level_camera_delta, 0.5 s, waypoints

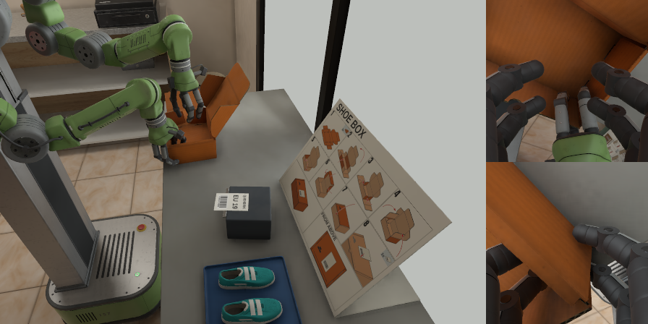R -240 637 815, 16 98 12, -49 19 -85, 11, tips 18 -15 144, 18 13 143, -18 12 145, -18 -7 142. L -190 524 897, 2 100 -7, 67 -7 -74, 40, tips 18 28 147, 18 -28 147, -18 -28 147, -18 28 147. Base. Camera 658, -1 63 78, 100 2 0

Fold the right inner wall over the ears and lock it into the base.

R499503500501500500489t501519490i499473485m499473485r498528482 L538519435483552488499t500499500i500500500m500500500r500500500 B500500500
